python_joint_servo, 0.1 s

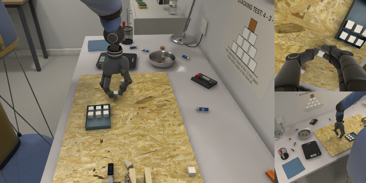R joints 109 6 -126 108 -52 8 -29, 643 84 47, -1 0 -100, -79 -61 1, 11, tips 0 -17 176, 15 14 177, -15 19 178. Torso joints 636. Base. Camera 888 -632 613, -17 78 -60, 98 21 0
arm.servo_j([1.898, 0.097, -2.205, 1.887, -0.910, 0.148, -0.502])
arm.gripper.move(0.011)
arm.move_thumb(0.000, -0.017, 0.176)
arm.move_index(0.015, 0.014, 0.177)
arm.move_middle(-0.015, 0.019, 0.178)
torso.move(0.636)
base.move(0.000, 0.000, 0.000)

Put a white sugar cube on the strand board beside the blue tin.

arm.servo_j([1.886, 0.095, -2.210, 1.885, -0.906, 0.133, -0.502])
arm.gripper.move(0.000)
arm.move_thumb(0.000, -0.014, 0.175)
arm.move_middle(-0.015, 0.014, 0.177)
